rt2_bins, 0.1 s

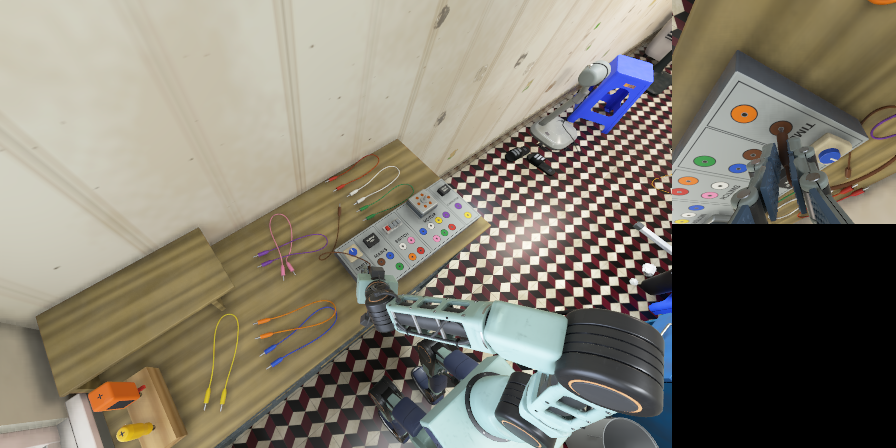R 481 38 85, 46 -37 -81, 62 79 -1, 11. Base. Camera 314 325 952, 36 -30 -88, -58 -81 4

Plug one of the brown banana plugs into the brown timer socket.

0 128 128 126 128 128 128 255 128 128 128
